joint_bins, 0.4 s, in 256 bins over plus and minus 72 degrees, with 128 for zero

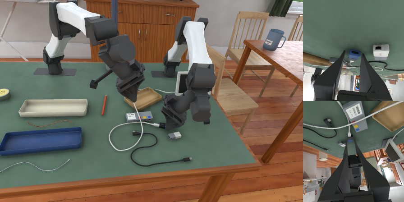R joints 38 45 44 62 61 -39, 443 79 129, 2 64 -76, -100 8 3, 29. L joints 2 42 73 75 55 -107, 471 222 14, -17 -57 -81, 96 -27 -1, 36. Camera 1010 39 558, -78 15 -61, 11 99 9

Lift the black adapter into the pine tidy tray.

128 128 128 128 128 128 99 128 128 128 128 127 127 39
